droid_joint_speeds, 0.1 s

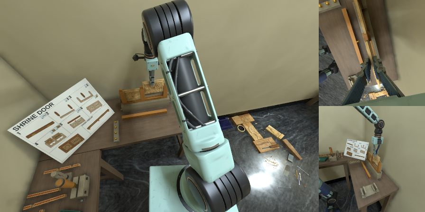R joints -24 45 -15 77 13 58 87, 601 160 238, 0 1 -100, 98 18 1, 10. Torso joints 425. Base. Camera -6 133 793, 60 -2 -80, -3 -100 0

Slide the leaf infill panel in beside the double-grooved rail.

[0.01, 0.13, 0.02, 0.05, 0.03, -0.18, -0.02, 1.00, 0.000, 0.000, 0.000, 0.00]
